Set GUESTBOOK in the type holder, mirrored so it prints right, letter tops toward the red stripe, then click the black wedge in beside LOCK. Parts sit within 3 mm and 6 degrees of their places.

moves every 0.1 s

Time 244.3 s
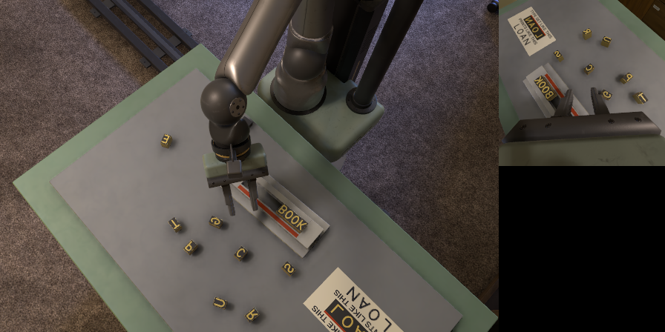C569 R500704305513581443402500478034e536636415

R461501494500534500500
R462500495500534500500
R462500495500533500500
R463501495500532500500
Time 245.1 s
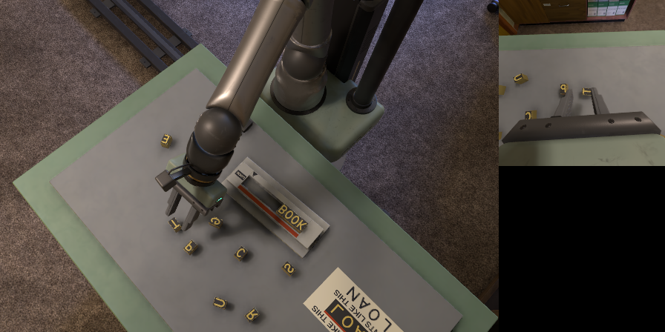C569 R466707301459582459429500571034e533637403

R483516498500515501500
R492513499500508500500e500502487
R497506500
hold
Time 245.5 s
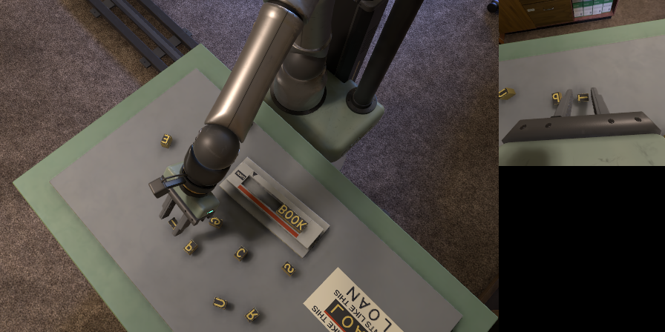C569 R463711300455582464437500578034e532638397

hold
hold
R500506500500501500500
R500512500
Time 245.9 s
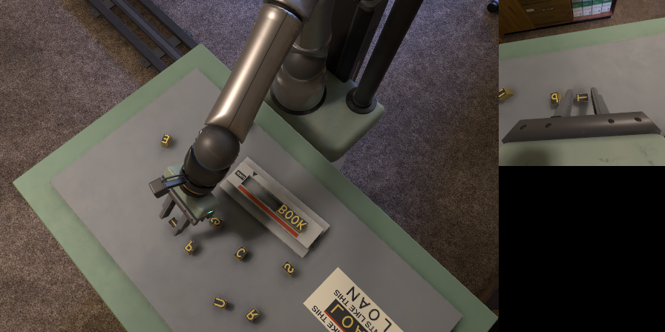C569 R462712300455582464438500578034e532638397

R500512500
R500508500
R500505500
hold
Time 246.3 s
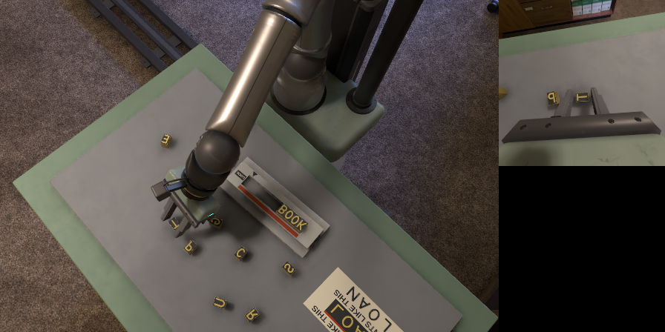C569 R462716300455582464438500578034e532638396

hold
hold
R500499500500500500466
hold
hold
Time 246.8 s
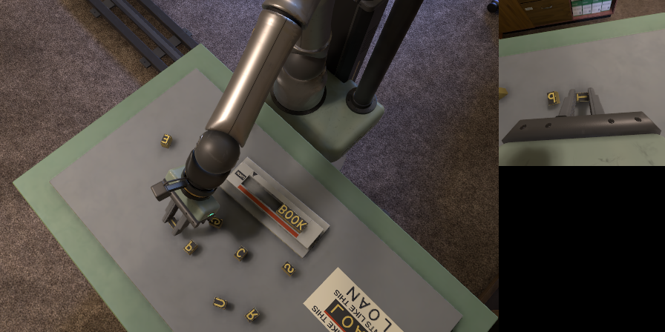C569 R462716300455582464438500578023e532638396

hold
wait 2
R501495500
R501486501
R506478502500504500500
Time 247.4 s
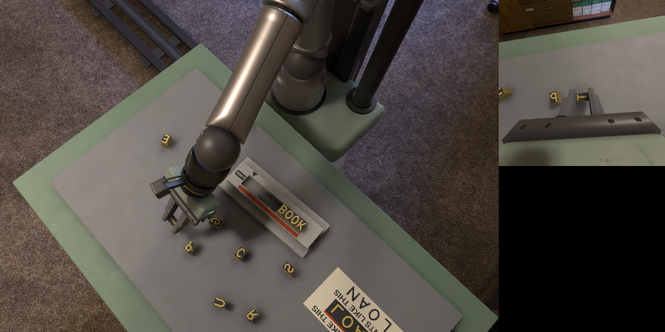C569 R463713301455582464438500578023e532638397

R515473503500512500500
R525476505500519500500
R533483508500526500500
R538491509500530500500
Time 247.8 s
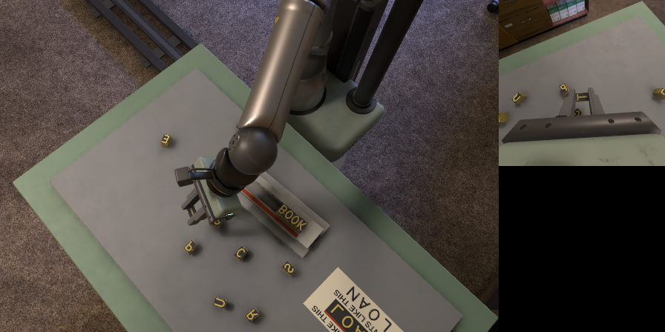C569 R475703304446582481467500594023e535637399

R540495509500532500500
R541499510501532500500
R542501510501533500500
R542501510500533500500
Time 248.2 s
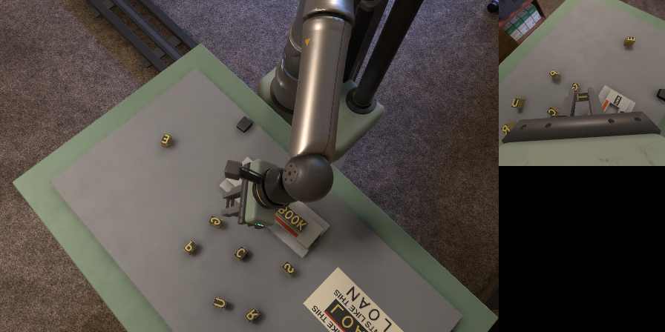C569 R493702308443582509516501599023e538639392

R542502510500533500500
R541504509501531499500
R537507508501529499500
R530510507501524500500
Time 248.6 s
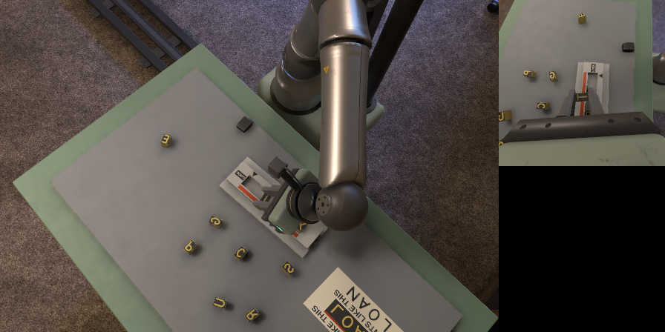C569 R510704312453582533558500582023e541642383

R521513505500517500500
R512511503500509499500
R505505502500503499500
R501501500500501500500
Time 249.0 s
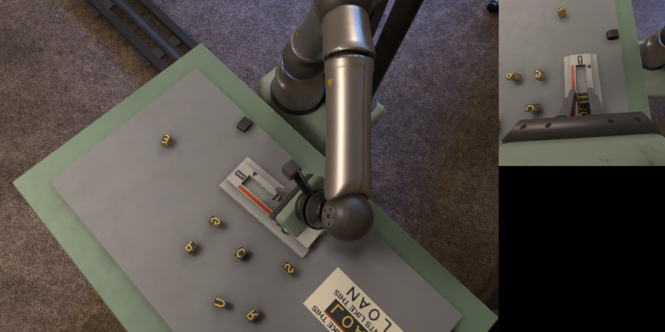C569 R515707313457582539567500574023e542643379

hold
hold
R500506500
R500512500
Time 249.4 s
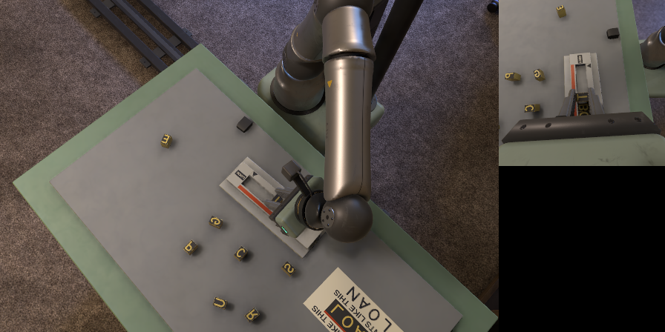C569 R515709313457582539567500574023e543643379

R500512500
R500509499
R501507499
R500507499
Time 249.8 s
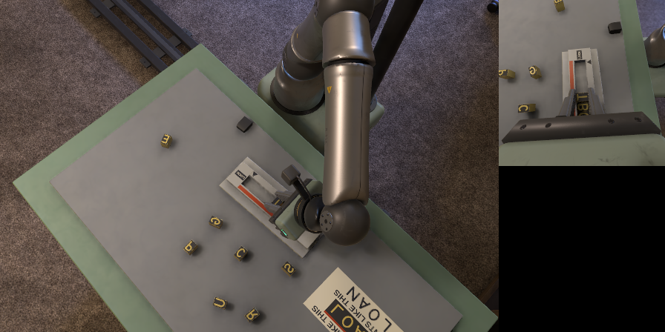C569 R515713313457582539567500574023e543644378

R501505499
R501502499
R501501499
hold
hold
